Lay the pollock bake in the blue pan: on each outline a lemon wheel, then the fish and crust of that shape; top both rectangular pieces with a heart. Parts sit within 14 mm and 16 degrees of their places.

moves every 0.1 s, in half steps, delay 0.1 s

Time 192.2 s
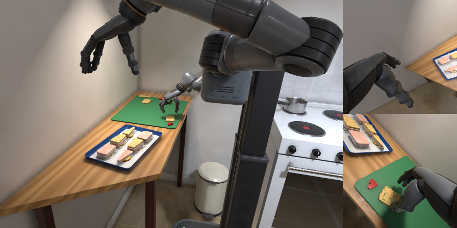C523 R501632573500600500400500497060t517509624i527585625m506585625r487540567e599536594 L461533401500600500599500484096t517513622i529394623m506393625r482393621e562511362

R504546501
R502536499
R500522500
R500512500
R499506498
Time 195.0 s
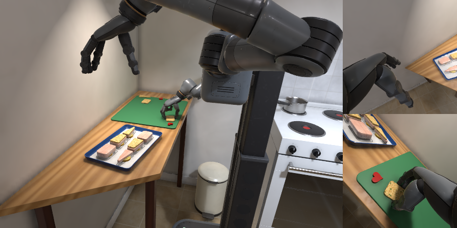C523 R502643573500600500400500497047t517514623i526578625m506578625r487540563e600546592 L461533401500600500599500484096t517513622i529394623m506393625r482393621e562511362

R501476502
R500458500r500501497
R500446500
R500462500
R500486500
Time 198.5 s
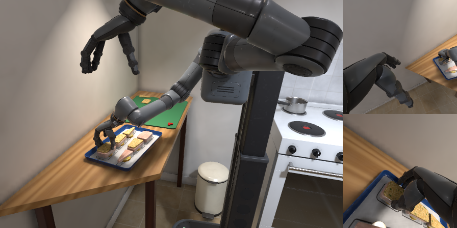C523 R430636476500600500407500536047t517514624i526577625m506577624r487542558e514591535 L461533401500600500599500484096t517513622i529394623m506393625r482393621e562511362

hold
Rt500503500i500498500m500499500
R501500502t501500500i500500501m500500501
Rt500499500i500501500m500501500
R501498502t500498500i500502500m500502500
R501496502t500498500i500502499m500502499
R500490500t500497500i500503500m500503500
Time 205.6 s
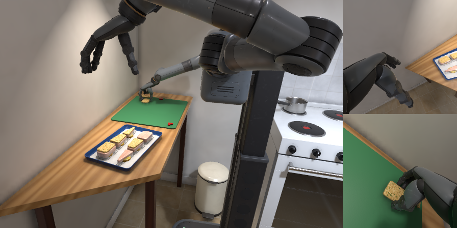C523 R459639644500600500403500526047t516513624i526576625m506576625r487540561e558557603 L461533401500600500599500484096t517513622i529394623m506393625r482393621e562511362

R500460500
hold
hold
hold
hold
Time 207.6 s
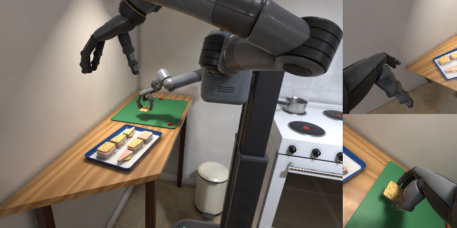C523 R465627571500600500405500532047t516513624i526576625m506576625r487541559e574570593 L461533401500600500599500484096t517513622i529394623m506393625r482393621e562511362

R512498372
R512498372499502498500
R510500372499502498500
R508504379
R509508389500502500500e459546440
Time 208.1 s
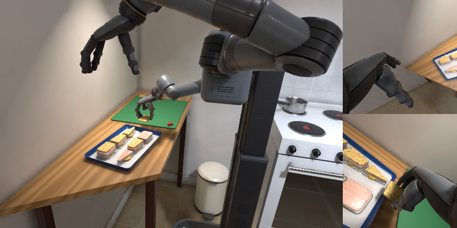C523 R468627534500600500407500536047t516513624i526576625m506576625r487541559e564588580 L461533401500600500599500484096t517513622i529394623m506393625r482393621e562511362

R508514406e465534446
R506522430497502499500e476524455
R506530460
R504534486
R501528497
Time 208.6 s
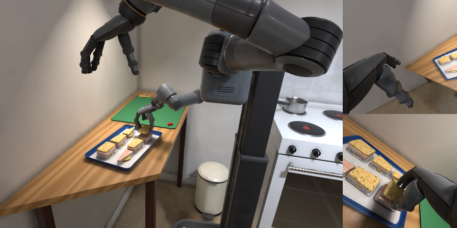C523 R470632512500600500407500537047t516513624i526576625m506576625r487541559e557596567 L461533401500600500599500484096t517513622i529394623m506393625r482393621e562511362

R500516500
R501506502
hold
R498500501
hold
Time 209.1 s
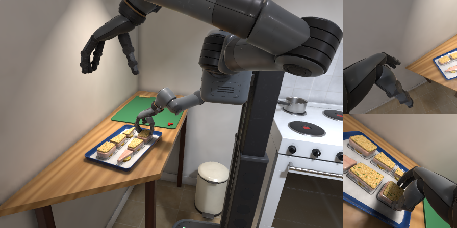C523 R470636512500600500407500537047t516513624i526576625m506576625r487541559e558596567 L461533401500600500599500484096t517513622i529394623m506393625r482393621e562511362

hold
hold
R500498500t501503500i500499500m500498500
Rt501500500i500499500m500499500
R500496500t500499500i500501500m500501500
R500496500t499498500i500502500m500502500
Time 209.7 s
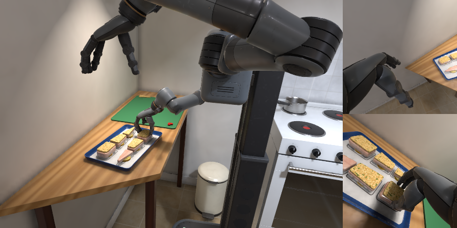C523 R470636512500600499407500537048t517512624i526576625m506576625r487541559e558597566 L461533401500600500599500484096t517513622i529394623m506393625r482393621e562511362

R500496500t499498500i500503500m500503500
R500492500t500497500i500504500m500504500
R500476500t500497500i501506500m500506500r500499504
R500460500t500499500r500499506
R500452500
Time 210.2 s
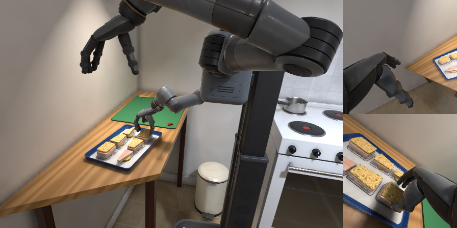C523 R470634512500600499407500537054t516509624i527580625m506580625r487541559e557597566 L461533401500600500599500484096t517513622i529394623m506393625r482393621e562511362

R500452500r500500504e485500501
R501468502r500500503
hold
hold
hold
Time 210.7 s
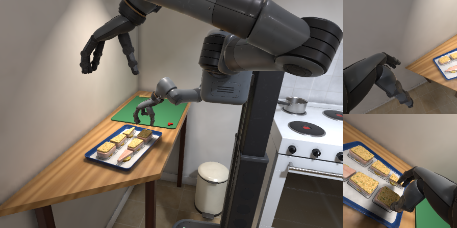C523 R470624512500600499407500537059t516509624i527584625m506584625r487540566e555597566 L461533401500600500599500484096t517513622i529394623m506393625r482393621e562511362

B503500504
B511500515
B518500526
R493502498 B517500527
R493502498502500499500
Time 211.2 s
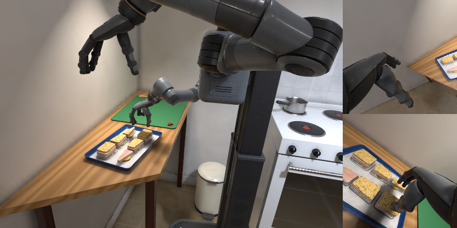C523 R464624508500600499406500533059t516509624i527584625m506584625r487540567e548597567 L460533397500600500599500489096t517513622i529394623m506393625r482393621e562511362

hold
hold
hold
hold
hold
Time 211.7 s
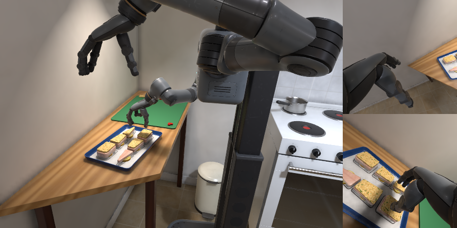C523 R463623507500600500405500532059t516509624i527584625m506584625r487540567e543597566 L461533396499600500600501490096t517513622i529394623m506393625r482393621e563511362

hold
hold
hold
hold
Ri500501500
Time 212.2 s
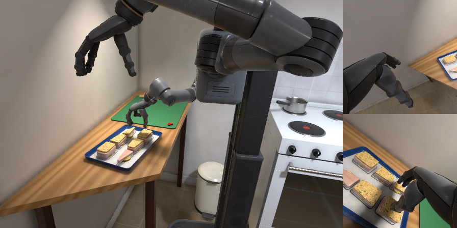C523 R462624507500600500405500532059t516509624i527584625m506584625r487540567e543597566 L460533396500600500600500490096t517513622i529394623m506393625r482393621e562511362

Rt500497500i500505501m500493498
Rt500490500i501512501m500474486
Rt501483499i502517500m500464468
Rt501482498i502515498m500471460
Rm500485466
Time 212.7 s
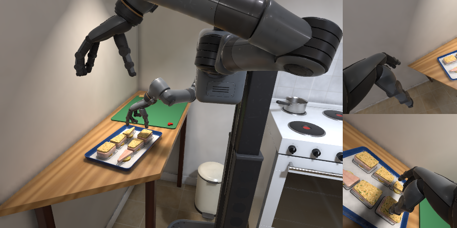C523 R462624507500600500405500532061t516500624i528596626m506559610r487540567e543597566 L460533396500600500600500490096t517513622i529394623m506393625r482393621e562511362

hold
Rm500499492
Rt500499500m500500497
R501498502t500508501i500494501
R500482513500504500500t500511502i499489501
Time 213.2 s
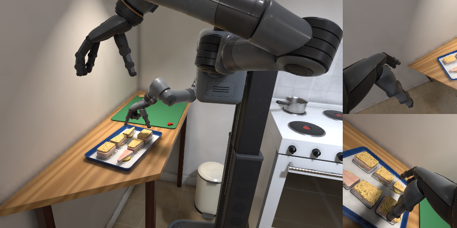C523 R462624507500600500405500532071t517487622i529605624m506544575r487540567e543597566 L460533396500600500600500490096t517513622i529394623m506393625r482393621e563511362

R498466532500510500500t500513501i499485499
R495464567500518500500t500510501i499488496
R494472601500528500500i499488489
R493484623500536500500i500488486e539480533
R492494633500540500500t499501496i499490489e538480531
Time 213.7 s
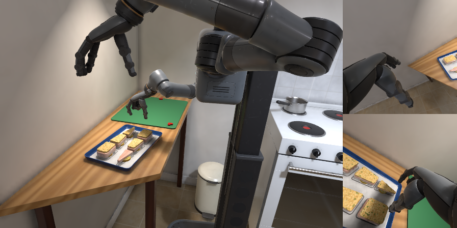C523 R461616523500600499412500547044t517503625i527582618m506544575r487540567e547595569 L460533396500600500600500490096t517513622i529394623m506393625r482393621e563511362

R494498637502540499500t500506491i499490494e539480527
R493500635502540499500t500511485i500498499e532484521
R491502636502540499500t500511486i499496499e524486515
R491502636502540499500t500510491i500497500e516490511
R493502635502540499500t500508498i500499500e508492510
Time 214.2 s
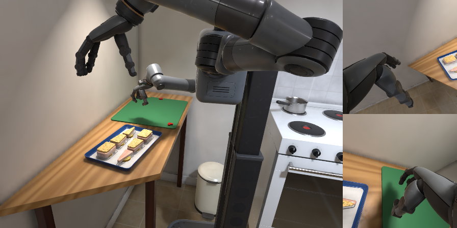C523 R459616560500600499435501576027t517515609i526572609m506544575r487540567e557590576 L460533396500600500600500490096t517513622i529394623m506393625r482393621e562511362

R493502635502540499500t500501499i499496499m500499499r500500499e499494509
R492502638502540499500t500500499i500499500m500499500r500501500e491494510
R491502636503540501500t500503499r500500501e480494511
R491502636504540501500r500500501e473494513
R491500636504540499500t500501500i500499500e465492514
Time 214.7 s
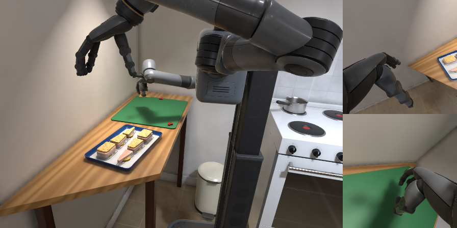C523 R457616596500600499467501594019t517521607i526569609m506543575r487540567e556588579 L460533396500600500600500490096t517513622i529394623m506393625r482393621e563511362

R491500636502540499500t501502500i500496499m500500497r500500497e457490517
R492502638502540499500t500501500i500501500m500501500r500500499e449486519
R492502633502540499500i500501500e444482521
R490500634503540501500r500500501e436476524
R490502632503538501500i500501500r500500501e430470524
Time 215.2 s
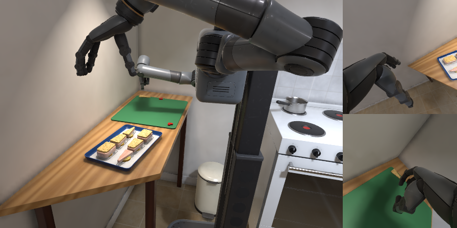C523 R455616633500600499503501600017t517523607i526569609m506544575r487540566e544585584 L460533396500600500600500490096t517513622i529394623m506393625r482393621e563511362

R491502630502536499500e423462522
R493500618502534499500e420456519
R493500604502530499500e420452514
R493500580504524501500
R494500563504518501500
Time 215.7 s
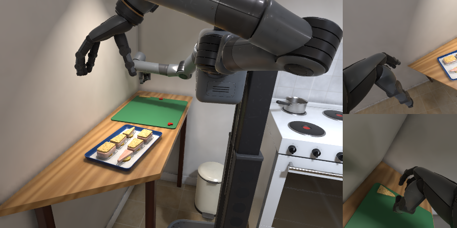C523 R453616664500600498534502594017t517523607i526570609m506544575r487540567e523574589 L460533396500600500600500490096t517513622i529394623m506393625r482393621e563511362

R496498537502510499500
R498498511502504499500
R498500501
hold
hold
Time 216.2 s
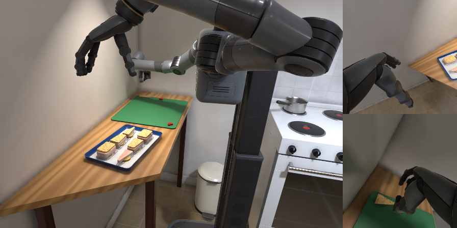C523 R453616670500600499541501591017t517523607i526570609m506544575r487540567e514568590 L460533396500600500600500490096t517513622i529394623m506393625r482393621e563511362

hold
R500508500e503508501 L500508500e500508500
R500522500e503524501 L500524500e500522500
R500538500e502540499 L500538500e500538500
R500550500e499546498 L500548500e500546500
R500556500e499546496 L500556500e503546501
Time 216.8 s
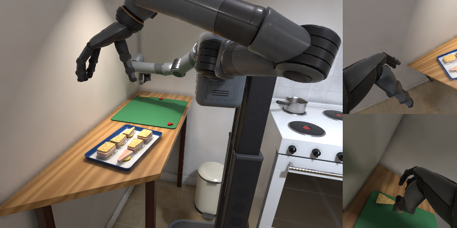C523 R453621670500600500540500592017t517523607i526570609m506544575r487540567e514573590 L460538396500600500600500490096t517513622i529394623m506393625r482393621e563515362

R500550500e499544498 L500550500e503542501
R500544500e500544500 L500544500e500542500
R500540500e500544500 L500540500e499544498
R500530500e503542503 L500530500e495544497
R500516500e503528503 L499516498e494528496
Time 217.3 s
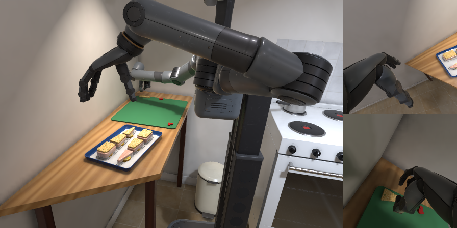C523 R453634670500600500540500592017t517523607i526570609m506544575r487540567e514585589 L460551396500600500600500490096t517513622i529394623m506393625r482393621e563527363

hold
hold
hold
hold
R508510493500502500500
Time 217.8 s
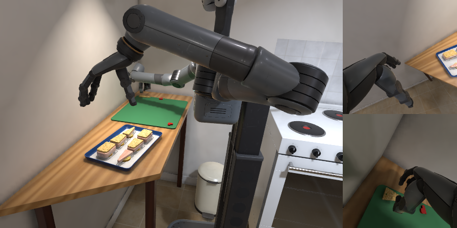C523 R453636670500600500540500592017t517523607i526570609m506544575r487540567e514588590 L460553396500600500600500490096t517513622i529394623m506393625r482393621e562531362

R515520489500504500500 L500500500
R512526492
R505530496
R499532498
R500532500
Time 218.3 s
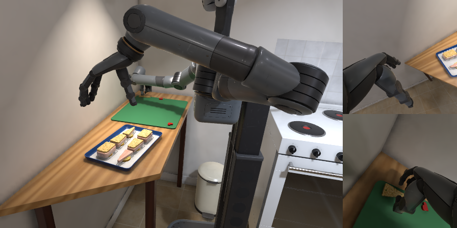C523 R455641669500600500542500591017t517523607i526570609m506544575r487540567e516591589 L460553396500600500600500490096t517513622i529394623m506393625r482393621e562531362

R500522500
R500514500
hold
Ri500500501
hold
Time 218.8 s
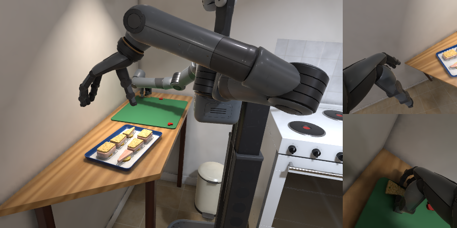C523 R455646669500600500542500591017t517523607i526570608m506544575r487540567e515592588 L460553396500600500600500490096t517513622i529394623m506393625r482393621e562531362

hold
Rt500505501i500496501
hold
Rt500504500i500495500
Rt500502500i500495500
Rt500498500i500499500
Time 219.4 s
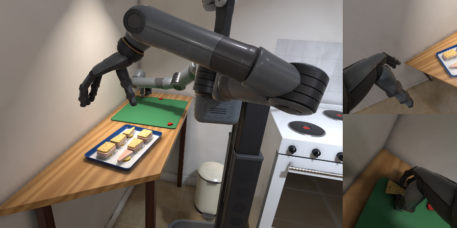C523 R455646669500600500542500591011t517527608i526565609m506544575r487540567e515592588 L460553396500600500600500490096t517513622i529394623m506393625r482393621e562531362

Rt500500499i500498499m500499498r500500499
Rt501501499i500498499m500500497r500500497
Rt501503499i500497499
R499504498m500500497r500500497
R499500498t500503500m500500497r500500497
R500492500
R500482500t500502500m500500497r500500497
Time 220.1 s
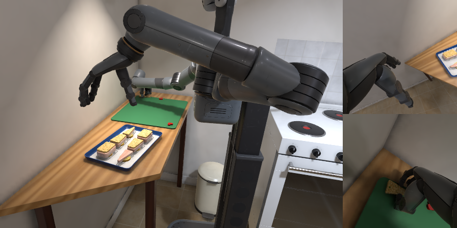C523 R455646669500600500542500591010t518528607i526564608m506544571r487540563e515592588 L460553396500600500600500490096t517513622i529394623m506393625r482393621e562531362

R501466502t500501500i500498500m500500497r500501498
R500448500m500500498
R502452499r500501500
R500474500m500500501r500500501
R500496500
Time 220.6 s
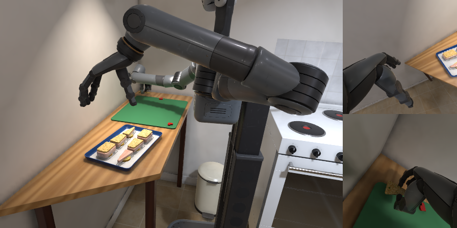C523 R455636669500600500542500591010t517528608i525564609m506544567r487541560e517591590 L460553396500600500600500490096t517513622i529394623m506393625r482393621e562531362

hold
R500500500
R499492492500494500500
R499480477500486500500
R500476456500472500500 L502500499
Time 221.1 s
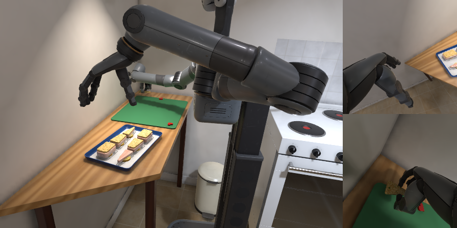C523 R455635668500600500540500592010t517527608i525564609m506544568r487541561e518591590 L460553396500600500600500490096t517513622i529394623m506393625r482393621e562531362

R500480432500458500500
R501488415498448501500e590532499
R501492409498442501500t501502499i500497499
R500494405498440501500t501503499
R499498403498440501500i500496499m500500499r500500499
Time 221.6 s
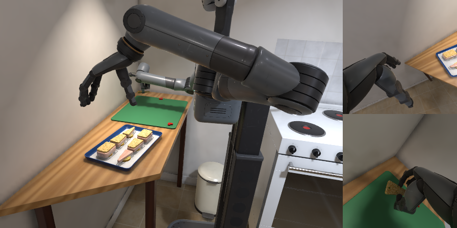C523 R455631650500600500502500600010t517527608i525564609m506544568r487541561e538599590 L460553396500600500600500490096t517513622i529394623m506393625r482393621e562531362

R497500404498438501500t500504499r500501499
R497500404498438501500m500500498r500501498e564500495
R499500403498440501500m500500498e558494497
R499500403498440501500i500496498e552492497
R497500404498438501500r500500499e546490499
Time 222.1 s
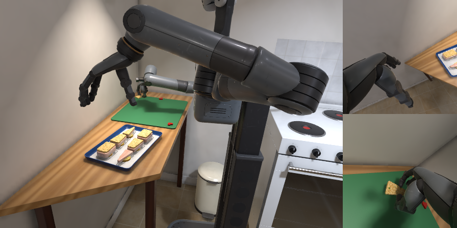C523 R454631624500600501449499586010t517528608i525563609m506544566r487542559e556600587 L460553396500600500600500490096t517513622i529394623m506393625r482393621e562531362

R497500404498438501500e539486502
R497500404498438501500
R497500404498440501500
R499500403498440501500
R497500404498440501500
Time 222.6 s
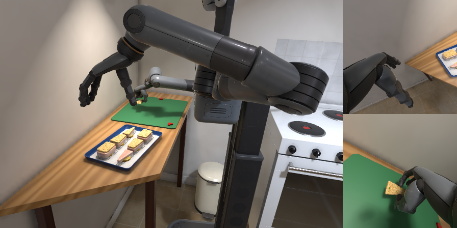C523 R454631599500600501411499545009t517528608i525563609m506544566r487542558e566597588 L460553396500600500600500490096t517513622i529394623m506393625r482393621e562531362

R498500406497438499500
R497500404497438499500
R497502404498440501500
R497500404498440501500
R497498404498438501500
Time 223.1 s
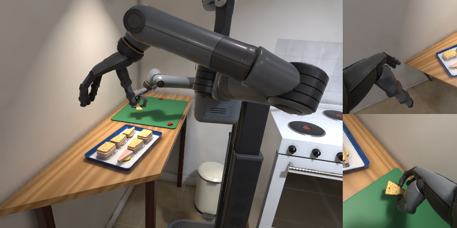C523 R454631573500600501400500490009t517528608i525563609m506544566r487542558e566592592 L460553396500600500600500490096t517513622i529394623m506393625r482393621e562531362

R497500404498438501500
R495500405498440501500
R496500406498440501500
R496500406498440501500
R497500404498438501500
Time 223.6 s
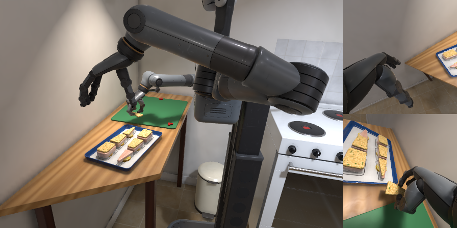C523 R453631547500600501421501439009t517528608i525563609m506544566r487542558e554588597 L460553396500600500600500490096t517513622i529394623m506393625r482393621e563531362

R496500402497438499500
R496500402497440499500
R495498403498440501500
R497498404498440501500e411526462
R498500406498440501500
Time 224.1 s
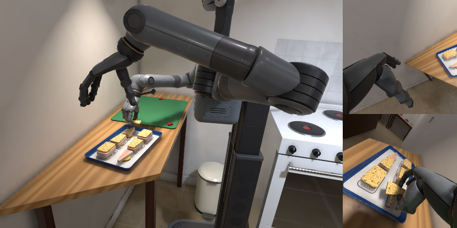C523 R453631521500600501467501406009t517528608i525563609m506544566r487542558e532591594 L460553396500600500600500490096t517513622i529394623m506393625r482393621e563531362

R499500403498440501500
R499498403498440501500
R499498403498440501500
R498500406498440501500
R500502405500442500500
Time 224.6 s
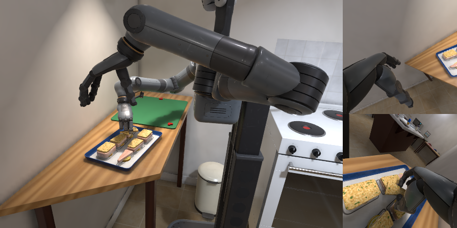C523 R452631496500600500523500403009t517528608i525563609m506544566r487542558e507595579 L460553396500600500600500490096t517513622i529394623m506393625r482393621e563531362

R500504407500444500500
R500508411498444501500
R499516422498452501500
R501528434499460503500
R500536458499474503500t502504498
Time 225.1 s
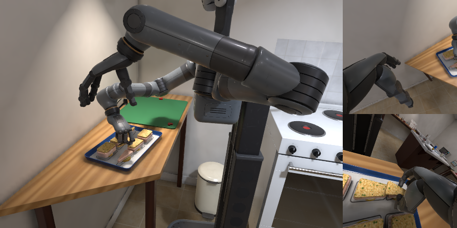C523 R452633472501600500568500427009t517528608i525563609m506544566r487542558e488592556 L460553396500600500600500490096t517513622i529394623m506393625r482393621e563531362

R500540481500488500500
R499534498
R501520502t501502499i500498499
R501508502m500500501r500500501
Rm500500502r500499502
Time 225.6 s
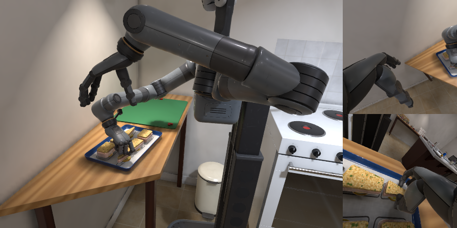C523 R452642466501600500577500436009t518528607i525563609m506544566r487542558e486593547 L460553396500600500600500490096t517513622i529394623m506393625r482393621e563531362

hold
R500500500m500500502r500500502
R500500500
Rt500501500i500499500
R500498500t500500501i500499500m500500499r500500499
R500496500t500499500i500501500
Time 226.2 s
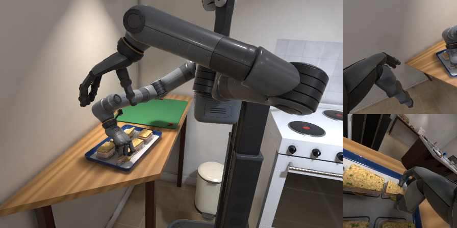C523 R452642466500600500577500436010t518528607i525564609m506544568r487542561e486593547 L460553396500600500600500490096t517513622i529394623m506393625r482393621e562531362

R500496500t500498500i500502500
R500496500t500497500i500503500
R500494500i500503500
R500482500t500492500i501508500m500500503r500499503
R500462500i501508500m500500505r500499505
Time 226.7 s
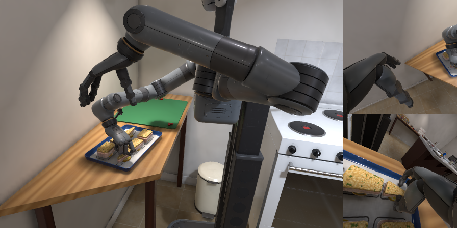C523 R452641466500600500577500436014t517525608i526566609m506544567r487542560e486593548 L460553396500600500600500490096t517513622i529394623m506393625r482393621e563531362

R502446518500504500500m500500506r500499505
R508434550500512500500r500500504
R514444586500522500500m500500503
R517464613500530500500
R519484626499536498500
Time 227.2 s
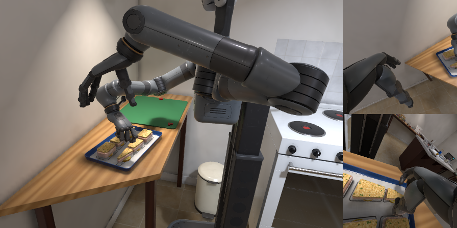C523 R453627475499600500571500429025t517518608i527575609m506544574r487540566e488591559 L460553395500600500600500490096t517513622i529394623m506393625r482393621e563531362

R521494630499536498500
R520500628501536497500 L500500500
R519502626501534497500
R519502626502534499500
R520502628502536499500
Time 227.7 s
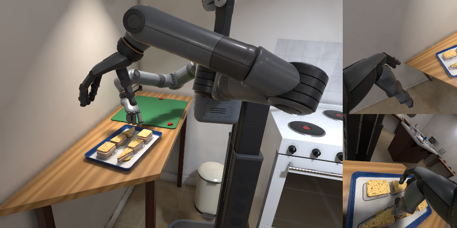C523 R459625509500600499544499410025t517518608i527575609m506544575r487541566e512590587 L460553396500600500600500490096t517513622i529394623m506393625r482393621e562531362

R520500628501536497500
R520500628501536497500
R520502628502536499500
R519502626502534499500
R520500628502534499500
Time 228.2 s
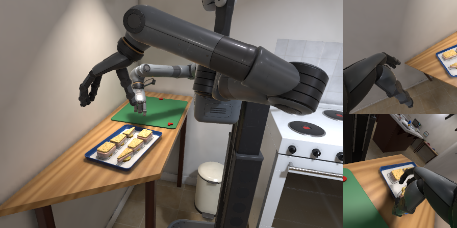C523 R464625544500600499511499401025t517518608i527575609m506544575r487541566e540577602 L460553396500600500600500490096t517513622i529394623m506393625r482393621e562531362

R520500628502536499500
R520502628502536499500
R522502628502534499500
R523502630502536499500
R521502630501536497500
